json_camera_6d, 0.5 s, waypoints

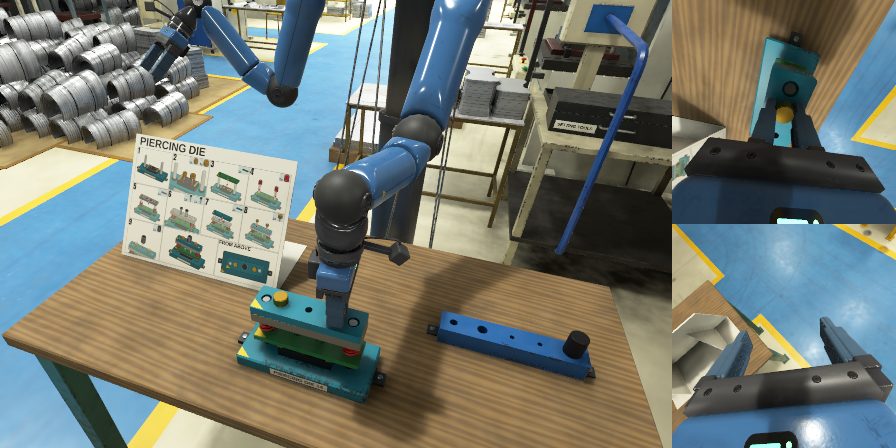R -515 -433 1114, -59 80 4, -60 -47 65, 94. L 3 147 662, -3 82 57, -22 55 -80, 24. Base. Camera 650, 3 -82 -57
{"right": {"position": [-0.515, -0.433, 1.114], "rotation": [-0.540, -0.363, -0.759, -0.597, -0.471, 0.650], "gripper": 0.094}, "left": {"position": [0.003, 0.147, 0.662], "rotation": [0.974, 0.149, -0.169, -0.224, 0.554, -0.802], "gripper": 0.024}, "base": [0.000, 0.000, 0.000]}

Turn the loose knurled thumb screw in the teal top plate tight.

{"right": {"position": [-0.514, -0.433, 1.114], "rotation": [-0.539, -0.364, -0.760, -0.597, -0.472, 0.649], "gripper": 0.094}, "left": {"position": [0.004, 0.147, 0.662], "rotation": [0.169, 0.569, -0.805, -0.985, 0.075, -0.153], "gripper": 0.000}, "base": [0.000, 0.000, 0.000]}
